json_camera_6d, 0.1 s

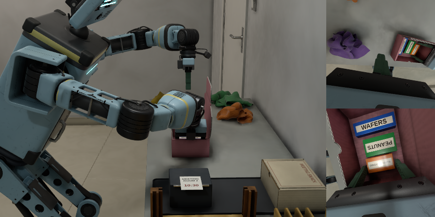R 99 144 1673, 0 77 63, 100 1 -1, 80. L 106 -91 1890, 1 99 13, -2 13 -99, 0. Base. Camera 662, 0 -95 -30
{"right": {"position": [0.099, 0.144, 1.673], "rotation": [0.011, -0.634, 0.773, 1.000, 0.007, -0.009], "gripper": 0.080}, "left": {"position": [0.106, -0.091, 1.890], "rotation": [1.000, -0.009, -0.020, -0.018, 0.126, -0.992], "gripper": 0.000}, "base": [0.000, 0.000, 0.000]}

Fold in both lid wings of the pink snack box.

{"right": {"position": [0.099, 0.137, 1.671], "rotation": [0.011, -0.634, 0.774, 1.000, 0.007, -0.009], "gripper": 0.089}, "left": {"position": [0.106, -0.092, 1.888], "rotation": [0.998, -0.008, -0.056, -0.054, 0.125, -0.991], "gripper": 0.000}, "base": [0.000, 0.000, 0.000]}
